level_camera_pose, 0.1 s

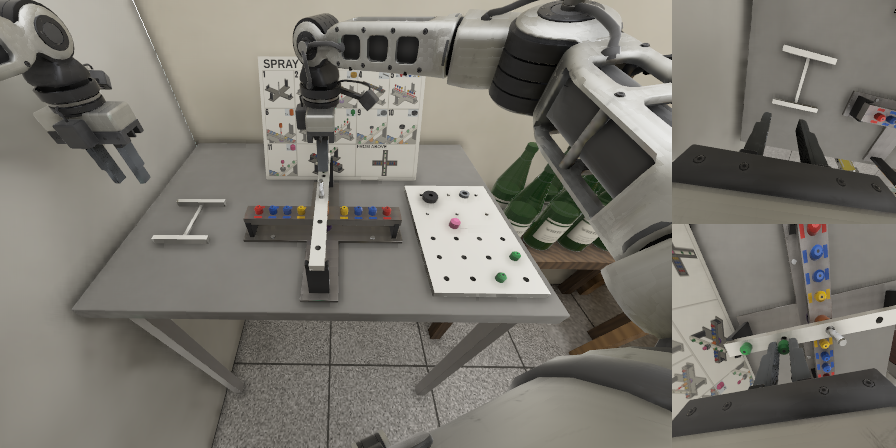R -27 294 459, 0 100 0, 0 0 -100, 15. L -374 270 380, 0 100 -1, 100 0 -1, 36. Base. Head -20 46. Camera 418, 0 72 69, 100 0 0
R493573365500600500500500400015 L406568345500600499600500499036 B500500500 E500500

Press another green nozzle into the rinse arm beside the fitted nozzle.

R493576365500600500500500400000 L407568345
